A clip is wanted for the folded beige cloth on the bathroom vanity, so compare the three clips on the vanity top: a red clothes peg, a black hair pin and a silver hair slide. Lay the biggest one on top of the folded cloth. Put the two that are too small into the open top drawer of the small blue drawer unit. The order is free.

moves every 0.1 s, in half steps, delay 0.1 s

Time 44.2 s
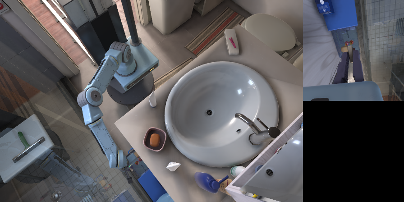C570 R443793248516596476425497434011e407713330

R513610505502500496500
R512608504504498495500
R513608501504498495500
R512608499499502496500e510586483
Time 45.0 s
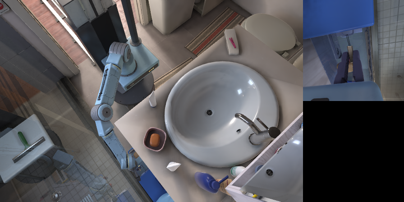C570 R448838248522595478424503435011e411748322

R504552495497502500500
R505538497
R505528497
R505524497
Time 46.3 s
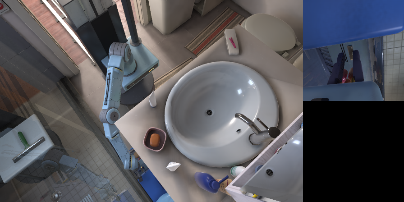C570 R450857246523594475423502436020e417764323

R493454507500500500505
R490426510e463428499
R487412516500500500507
R484400519
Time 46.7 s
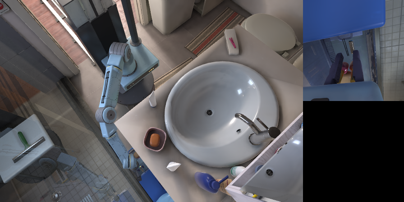C570 R449851247523594475423502436024e412755322

R481398521499500498504
R477400526494500495500
R475406530490500492500e457396530
R475418527489500491500e469404532
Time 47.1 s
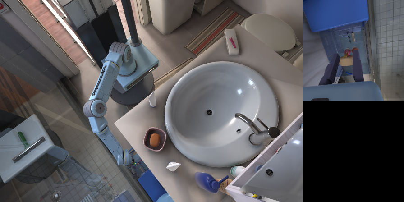C570 R445826252524593472423501436033e403732326

R477432523490502492504e479420529
R481454518493502493500e486444525
R489468512495500496500
R495484506
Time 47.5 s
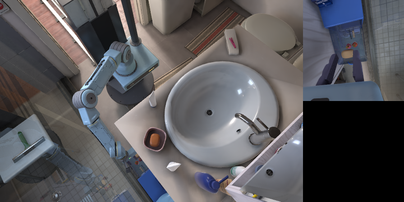C570 R440811257529589465423500437036e398714332

hold
hold
hold
hold
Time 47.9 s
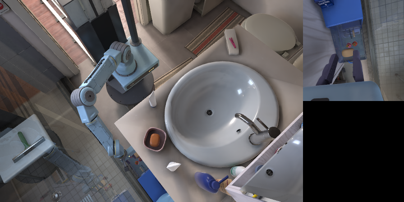C570 R439809258530588464423500436036e398712333

hold
hold
hold
hold
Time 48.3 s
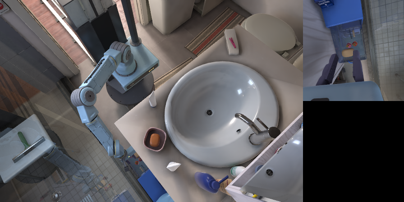C570 R440809258530588464423500436036e398712333

hold
hold
hold
hold
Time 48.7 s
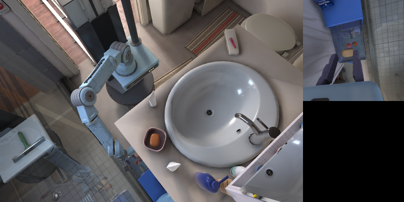C570 R440809258530588464423500436036e398712333

done
